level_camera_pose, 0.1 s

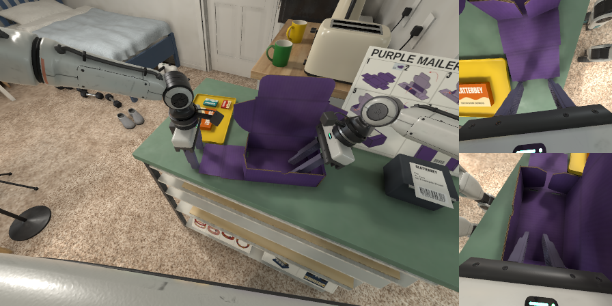R 203 479 321, -45 89 5, 11 0 99, 35. L -104 481 367, 3 100 9, -10 9 -99, 65. Base. Head 8 52. Camera 498, 0 79 62, 100 0 0
R551620330455589505511500599035 L474620342503600509490509401065 B500500500 E500500

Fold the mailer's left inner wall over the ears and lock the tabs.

R551625330456590505511500599035 L475618342502599513492513401065
